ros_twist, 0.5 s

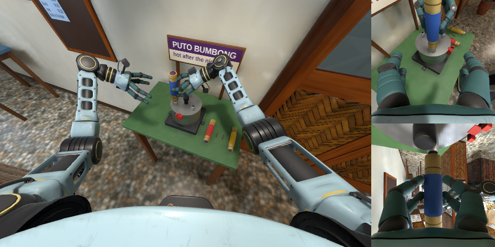R 599 74 240, -2 85 -53, -100 -2 0, 33, tips 19 -24 132, 19 25 131, -19 25 131, -19 -25 131. L 573 206 252, 17 -82 -55, -98 -20 0, 112, tips 18 66 131, 19 -66 131, -19 -66 131, -19 66 131. Camera 127 6 628, 57 3 -82, 6 -100 0

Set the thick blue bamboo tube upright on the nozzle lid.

right_twist: {linear: {x: -0.001, y: 0.000, z: -0.015}, angular: {x: 0.00, y: 0.00, z: 0.00}}
right_gripper: {position: 0.032}
right_thumb: {thumb_x: 0.000, thumb_y: 0.000, thumb_z: 0.000}
right_index: {index_x: 0.000, index_y: 0.000, index_z: 0.000}
right_middle: {middle_x: 0.000, middle_y: -0.002, middle_z: 0.000}
right_ring: {ring_x: 0.000, ring_y: 0.002, ring_z: 0.000}
left_twist: {linear: {x: 0.000, y: 0.000, z: 0.000}, angular: {x: 0.00, y: 0.00, z: 0.00}}
left_gripper: {position: 0.112}
left_thumb: {thumb_x: 0.000, thumb_y: 0.000, thumb_z: 0.000}
left_index: {index_x: 0.000, index_y: 0.000, index_z: 0.000}
left_middle: {middle_x: 0.000, middle_y: 0.000, middle_z: 0.000}
left_ring: {ring_x: 0.000, ring_y: 0.000, ring_z: 0.000}
